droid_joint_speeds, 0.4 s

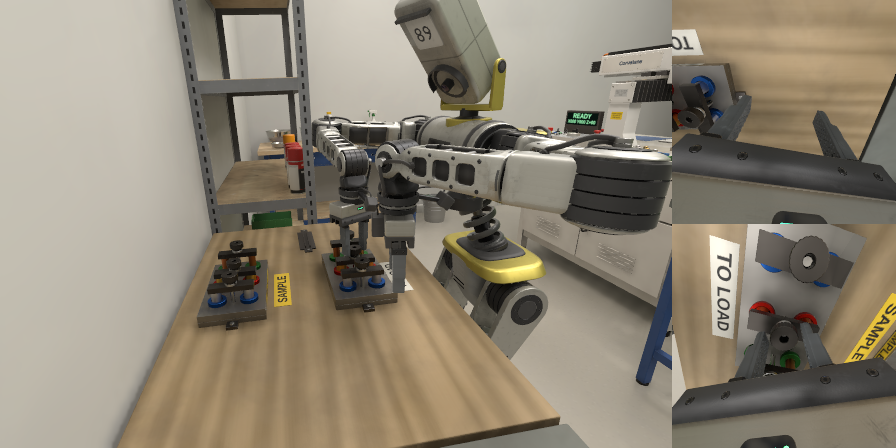R joints 95 11 -98 109 -88 82 -20, 328 23 91, 0 0 -100, 88 47 0, 42. L joints 102 73 -97 137 95 -90 -131, 300 254 132, 0 0 -100, 25 97 0, 80. Torso joints 425. Base. Camera 494 814 440, -14 -93 -33, -99 17 -4

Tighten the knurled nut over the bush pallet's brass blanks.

[-0.03, 0.01, 0.03, 0.01, -0.03, 0.02, -1.94, 0.61, 0.00, 0.00, 0.00, 0.00, 0.00, 0.00, 0.00, 0.27, 0.000, 0.000, 0.000, 0.000]
